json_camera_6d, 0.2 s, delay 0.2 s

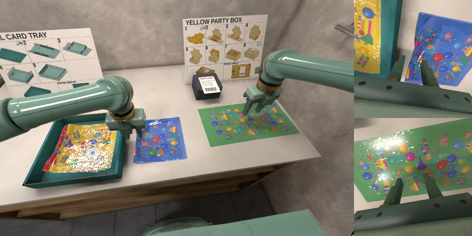R 305 -30 579, 2 61 79, 98 -18 12, 47. L -158 63 522, 0 60 80, 99 -9 7, 36. Base. Head -8 53. Camera 1293, 0 -60 -80
{"right": {"position": [0.305, -0.030, 0.579], "rotation": [-0.216, -0.773, 0.596, 0.976, -0.182, 0.118], "gripper": 0.047}, "left": {"position": [-0.158, 0.063, 0.522], "rotation": [-0.117, -0.792, 0.599, 0.993, -0.092, 0.072], "gripper": 0.036}, "base": [0.000, 0.000, 0.000], "head": [-0.138, 0.924]}

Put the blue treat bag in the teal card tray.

{"right": {"position": [0.304, -0.031, 0.579], "rotation": [-0.215, -0.773, 0.596, 0.976, -0.182, 0.117], "gripper": 0.047}, "left": {"position": [-0.155, 0.088, 0.556], "rotation": [-0.108, -0.793, 0.599, 0.994, -0.084, 0.067], "gripper": 0.036}, "base": [0.000, 0.000, 0.000], "head": [-0.140, 0.924]}
